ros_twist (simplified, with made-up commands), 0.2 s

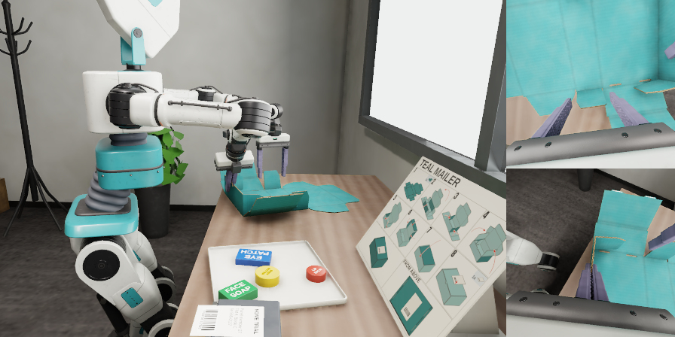R 382 55 828, 1 51 -86, 100 0 1, 2. L 583 139 842, 0 0 -100, -100 0 0, 92. Base. Camera 57 -1207 1249, 30 92 -26, 95 -31 1

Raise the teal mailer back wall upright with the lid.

right_twist: {linear: {x: 0.000, y: 0.000, z: 0.000}, angular: {x: 0.00, y: 0.00, z: 0.00}}
right_gripper: {position: 0.000}
left_twist: {linear: {x: -0.017, y: 0.000, z: -0.068}, angular: {x: 0.00, y: 0.00, z: 0.00}}
left_gripper: {position: 0.092}
cmd_vel: {linear: {x: 0.000, y: 0.000}, angular: {z: 0.00}}
